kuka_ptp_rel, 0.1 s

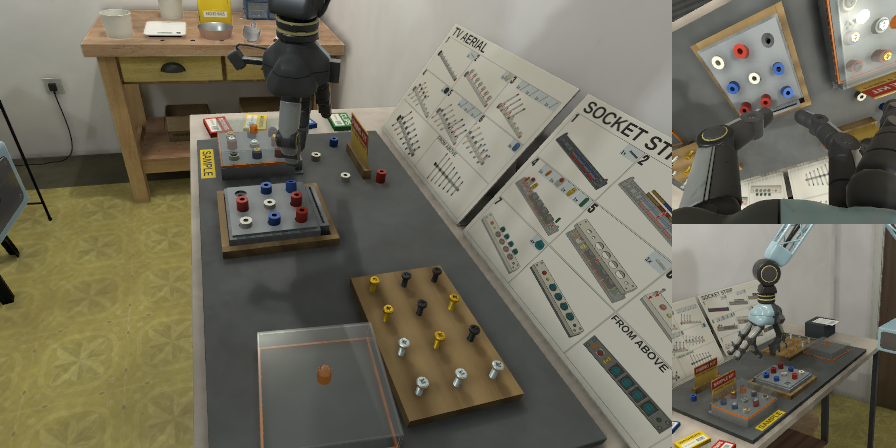R joints -25 31 20 114 -16 35 -16, 508 406 143, 1 4 -100, 32 94 5, 29, tips 0 -27 176, 30 124 157, 0 25 178, -30 122 159. Torso joints 566. Camera 434 -233 483, 19 77 -61, 98 -18 7

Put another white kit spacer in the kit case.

PTP_REL {A1 0.57, A2 1.42, A3 1.02, A4 -2.58, A5 -0.86, A6 1.63, A7 -3.68}
GRIP(28.8)
